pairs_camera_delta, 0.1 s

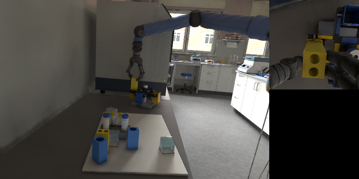R 3 -90 1494, -7 97 23, 91 16 -38, 33, tips 0 -28 176, 15 27 177, -15 27 178. Base. Camera 463, 7 -97 -24

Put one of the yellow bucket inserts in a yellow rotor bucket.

position x=+0 y=+21 z=+5 rotation rx=+0.4 ry=+0.5 rz=+0.2 grip=-15 thumb thumb_x=+0 thumb_y=+12 thumb_z=-4 index index_x=+0 index_y=-9 index_z=-2 middle middle_x=+0 middle_y=-11 middle_z=-3
